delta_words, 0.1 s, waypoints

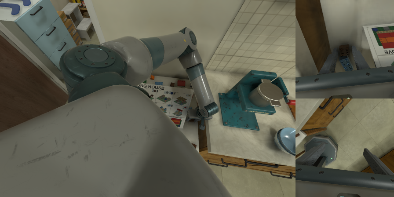R 514 522 -186, 0 100 0, 49 0 -87, 128. L 305 810 287, 1 99 14, -100 0 9, 47. Base. Head 60 61. Camera 833, 0 87 49, 100 0 0

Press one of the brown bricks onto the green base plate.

R right 0 tipaway 0 L tipaway 0 close 46 B501500500 E499500
